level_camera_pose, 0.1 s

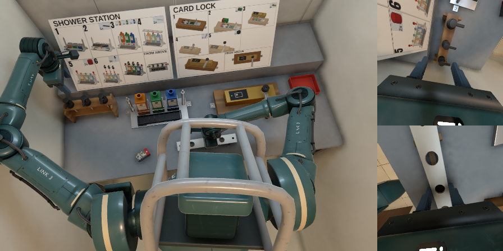R 81 1065 319, 0 100 0, -15 0 99, 39. L -448 835 475, 1 100 1, 15 1 -99, 58. Base. Camera 1089, 0 94 35, 100 0 0
R520766330500600500485500599039 L388709369501600501515501401058 B500500500

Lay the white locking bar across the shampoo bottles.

R518757331499600500485500599028
